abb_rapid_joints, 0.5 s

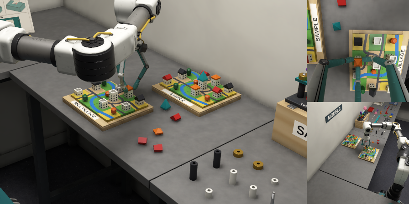R joints 98 69 -87 103 -88 95 63, 494 -328 64, 0 0 -100, -88 48 0, 25, tips 0 -20 199, 17 10 199, -15 9 200. Torso joints 277. Base. Camera -401 -1537 833, 56 67 -48, 77 -63 1
MoveAbsJ [98.1,68.9,-86.6,103.1,-88.2,95.5,63.1], vmax, fine, tool0;
g_MoveTo 25.3;
Set_thumb [0.0,-19.6,199.3];
Set_index [16.9,10.0,199.2];
Set_middle [-15.4,9.1,199.5];
Set_torso [277.3];
Set_base [0.0,0.0,0.0];

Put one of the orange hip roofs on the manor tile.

MoveAbsJ [97.8,69.0,-86.7,103.1,-88.4,95.1,63.0], vmax, fine, tool0;
g_MoveTo 10.4;
Set_thumb [0.0,-18.3,198.8];
Set_index [15.3,9.3,198.6];
Set_middle [-14.7,8.9,199.1];
Set_base [0.0,0.1,0.0];
